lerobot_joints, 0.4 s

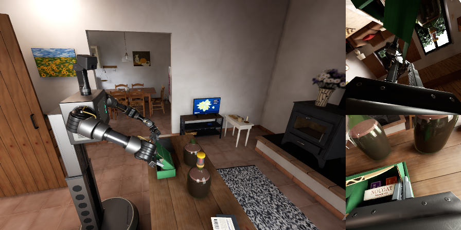R joints 66 19 -120 103 -29 -79 150, 520 -129 131, 77 -3 -64, -6 -100 -2, 2. L joints 43 36 -73 71 -25 54 172, 507 101 222, -3 -100 0, 76 -2 65, 26. Torso joints 908. Base. Camera 383 -1056 930, 22 90 -37, 97 -24 0
{"right_j1.pos": 65.8, "right_j2.pos": 19.5, "right_j3.pos": -120.2, "right_j4.pos": 103.4, "right_j5.pos": -29.1, "right_j6.pos": -79.3, "right_j7.pos": 150.4, "right_grip.pos": 2, "left_j1.pos": 43.3, "left_j2.pos": 35.7, "left_j3.pos": -73.5, "left_j4.pos": 71.2, "left_j5.pos": -25.3, "left_j6.pos": 54.2, "left_j7.pos": 172.0, "left_grip.pos": 24, "t1.pos": 907.8, "forward.pos": 0.0, "left.pos": 0.0, "turn_left.pos": 0.0}

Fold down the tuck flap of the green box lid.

{"right_j1.pos": 66.0, "right_j2.pos": 19.3, "right_j3.pos": -120.5, "right_j4.pos": 103.2, "right_j5.pos": -28.8, "right_j6.pos": -79.0, "right_j7.pos": 150.5, "right_grip.pos": 0, "left_j1.pos": 41.1, "left_j2.pos": 31.5, "left_j3.pos": -67.7, "left_j4.pos": 70.8, "left_j5.pos": -32.0, "left_j6.pos": 49.5, "left_j7.pos": 168.0, "left_grip.pos": 0, "t1.pos": 907.8, "forward.pos": 0.0, "left.pos": 0.0, "turn_left.pos": 0.0}
